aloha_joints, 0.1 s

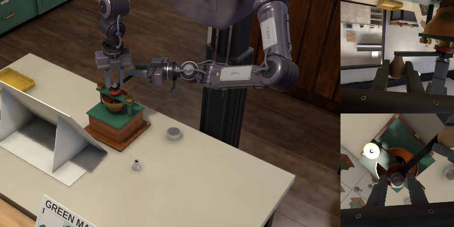R joints 105 23 -113 99 -71 10 109, 467 -77 206, 0 0 -100, -83 55 0, 32. L joints 57 41 -120 118 39 -9 44, 372 -87 207, 48 -87 -12, 88 48 0, 25. Torso joints 814. Base. Camera 1402 938 1200, -60 -49 -63, -65 76 3
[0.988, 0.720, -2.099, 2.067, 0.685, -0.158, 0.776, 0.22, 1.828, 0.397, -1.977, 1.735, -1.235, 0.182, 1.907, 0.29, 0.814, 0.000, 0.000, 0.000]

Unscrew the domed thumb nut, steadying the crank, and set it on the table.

[0.986, 0.720, -2.101, 2.064, 0.684, -0.153, 0.777, 0.14, 1.824, 0.399, -1.979, 1.736, -1.232, 0.180, 2.351, 0.12, 0.816, 0.000, 0.000, 0.000]
